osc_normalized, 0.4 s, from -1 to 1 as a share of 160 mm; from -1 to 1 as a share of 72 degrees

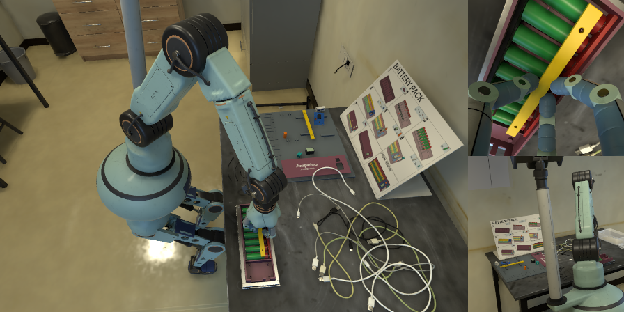R 285 -266 47, -2 2 -100, 100 0 -2, 13, tips 0 -17 147, 10 8 145, -10 8 145. Base. Camera 213 -659 880, 1 64 -77, 100 -6 -5

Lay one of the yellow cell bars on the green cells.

[0.000, 0.000, 0.000, 0.000, 0.000, 0.000, 0.85, 0.000, -0.033, 0.005, 0.028, 0.018, 0.007, -0.029, 0.020, 0.010, 0.000, 0.000, 0.000]
